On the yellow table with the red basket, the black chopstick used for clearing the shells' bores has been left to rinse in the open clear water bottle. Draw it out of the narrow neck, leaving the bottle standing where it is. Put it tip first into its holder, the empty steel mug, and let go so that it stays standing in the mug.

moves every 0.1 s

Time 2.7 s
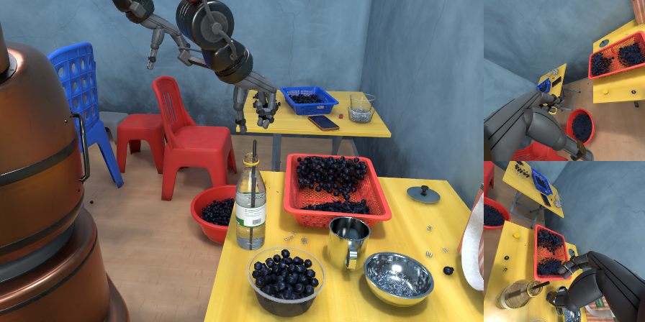C526 R505559413500600500579500562034t513516605i520562605m505563605r492534556e461444375 L457541470500600500422500438081t513510603i518411604m503411605r489410602e396432440

R499504500499500501500t500506500i500495500m500495500
R500511501498501502500m500495500
R500517502t500502500i500499500m500499500
R500519502499500501500t501511497i500495499m500495498r500500499
R500519501t500501500i500499500m500499500r499500500
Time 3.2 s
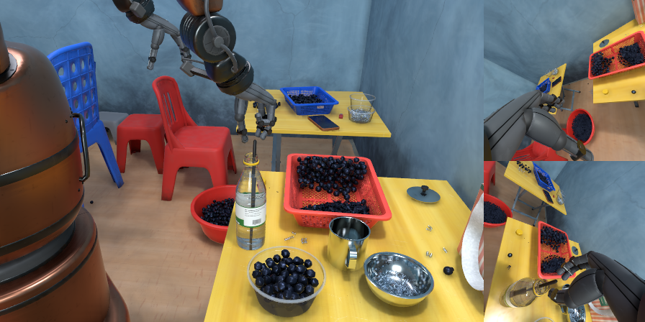C526 R505565413498600498579503561025t513521605i520558605m505559605r492534555e464448378 L457541470500600500422500438081t513510603i518411604m503411605r489410602e396432440

R500516500499500500500t500508498i500495499m500495499r500500499
R500510499t501513496i499493498m500493498r500500497
Rt499497501i500501501m500501501r500500501
Rt499492502i500504501m500503501
Rr500500502
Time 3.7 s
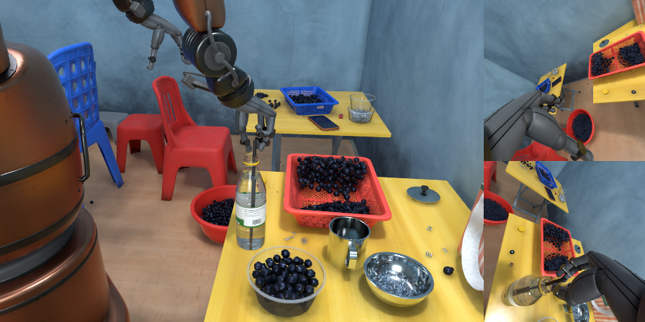C526 R505571413498600497579504561016t513527604i520555605m505555605r491534555e466452380 L457541470500600500422500438081t513510603i518411604m503411605r489410602e396432440

hold
hold
hold
hold
hold
